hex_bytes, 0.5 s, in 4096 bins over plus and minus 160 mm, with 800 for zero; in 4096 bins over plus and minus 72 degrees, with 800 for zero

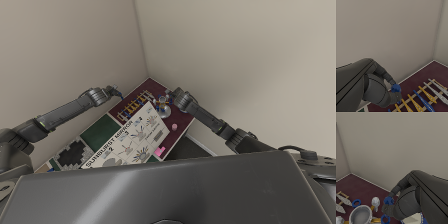R 25 561 429, -49 82 29, 51 0 86, 8, tips 13 25 105, 13 53 105, 6 37 55, -8 35 50, -18 34 45. L -301 549 432, 37 87 31, 65 0 -76, 7, tips 12 -26 105, 13 -55 105, 5 -37 56, -8 -35 50, -18 -34 45. Base. Head -5 61. Camera 782, 0 88 48, 100 0 0

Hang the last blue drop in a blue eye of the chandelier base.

72A7EF96E7F07F97F5FFF800800800800800800800800800800800800800800800800800800800800800FFF800800800800800800800800800800800800800800800800800800800800
